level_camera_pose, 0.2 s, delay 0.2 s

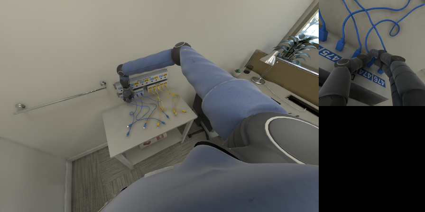R -299 790 726, -9 98 17, -55 10 -83, 0, tips 0 -11 175, 15 3 176, -15 15 179. Base. Head -27 51. Camera 921, 0 78 63, 100 0 0
R425698431491598517445510417000t500500500i500500500m500500500 B500500500 E500500

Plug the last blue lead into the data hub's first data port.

R427689427491598518446510417028t500486501i500524502m500509498 B500500501
